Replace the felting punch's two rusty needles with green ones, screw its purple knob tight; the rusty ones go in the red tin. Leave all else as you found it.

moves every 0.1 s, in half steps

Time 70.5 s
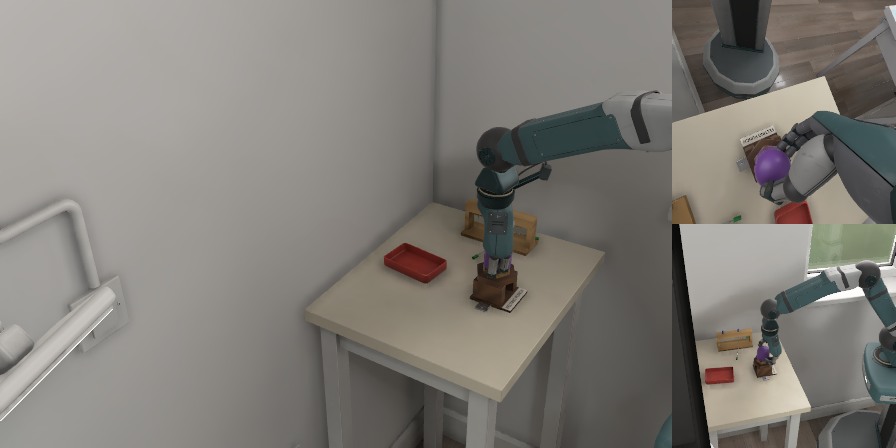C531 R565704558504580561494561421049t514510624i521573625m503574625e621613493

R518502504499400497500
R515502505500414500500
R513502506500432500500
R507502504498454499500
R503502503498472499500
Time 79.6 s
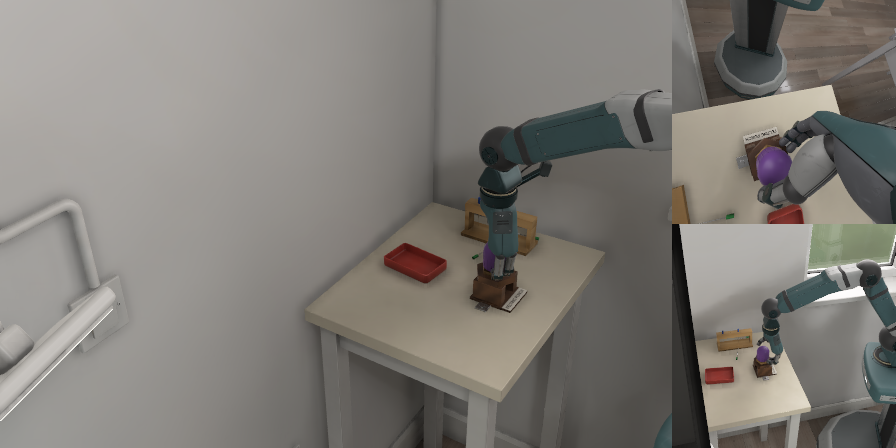C531 R565704558508580560489560421064t515505624i522585625m504584625e622613493

R484500503500602500500
R484500505500604500500
R484500510500606500500
R487500513500608500500
R491500514500610500500
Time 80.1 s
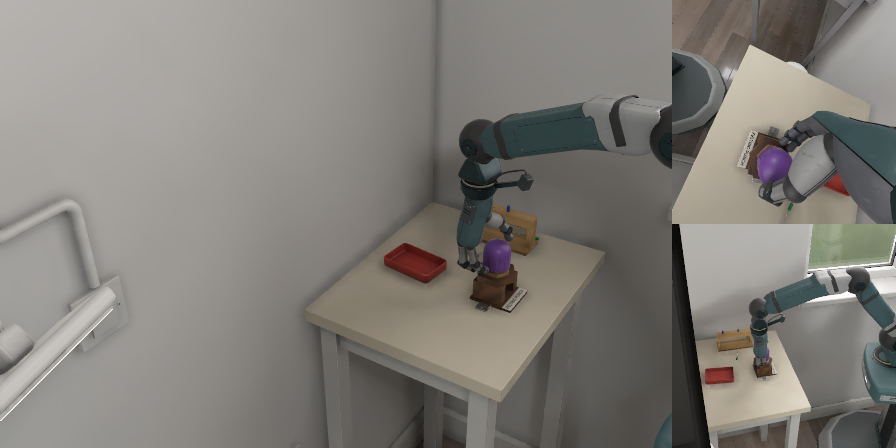C531 R563704559555580526428560465062t515508624i522585625m504585625e616619499

R494500517500610500500
R498500518502612501500
R502502520502612501500
R504500518500612500500
R508500515500614500500
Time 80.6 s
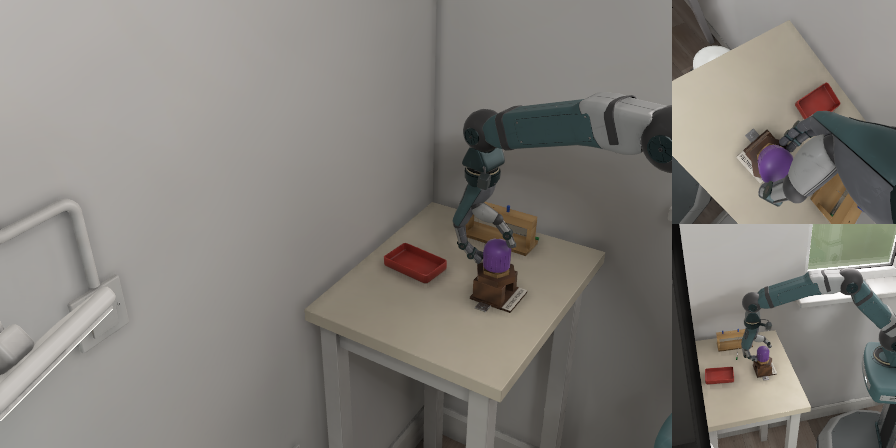C531 R563704562550579466434561545062t515508624i522585625m504585625e615623505

R512500515502614501500
R515498511502612501500
R516500508500612500500
R516500503500610500500
R516500501500608500500
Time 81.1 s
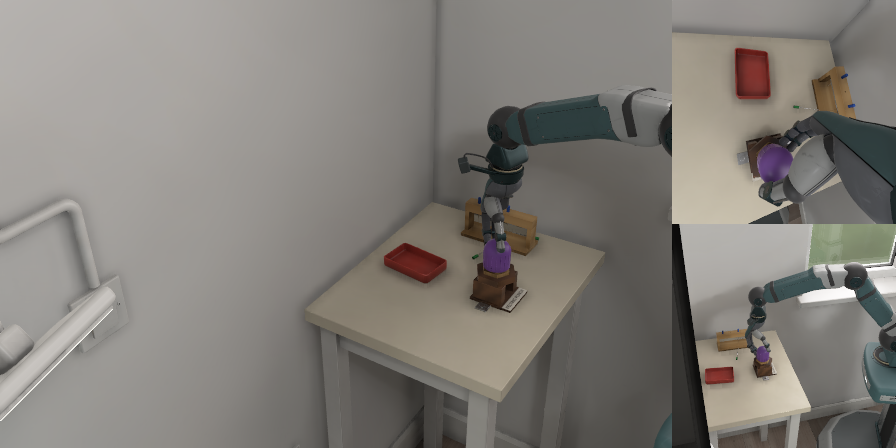C531 R565704563496580440506560580062t515508624i522585625m504585625e621619504

R518498497500608500500
R516500495500606500500
R515500492500604500500
R512500489500602500500
R511500487500602500500
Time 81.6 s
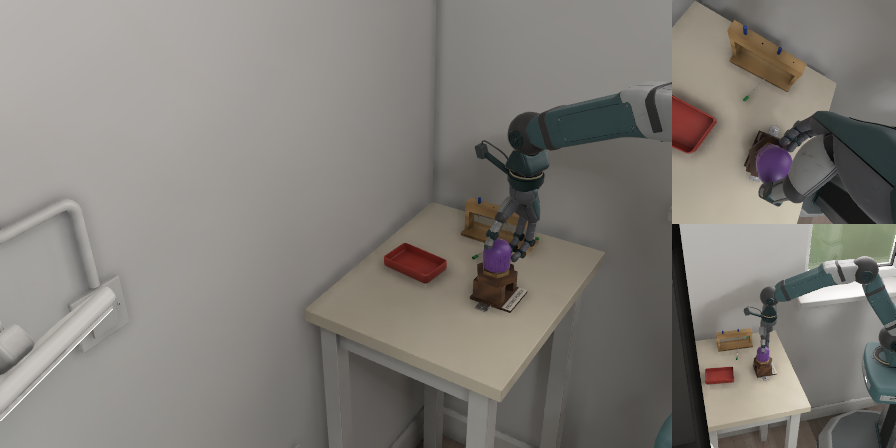C531 R567704562448580470569560540062t515508624i522585625m504585625e627613498

R507500485500600500500
R505500485500598500500t500507500i500495500m500495500
R501500484498596499500
R499500485498594499500i500495500m500495500
R497500489500580500500t500499500i500495500m500495500
